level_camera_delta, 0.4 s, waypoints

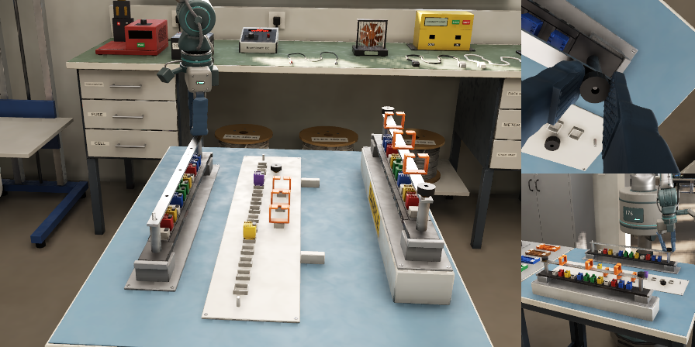R -138 398 1255, -3 99 12, -22 -12 97, 22. Base. Camera 504, 0 38 93, 100 -1 0

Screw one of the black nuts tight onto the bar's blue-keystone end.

R509500499500601500493 B500500500
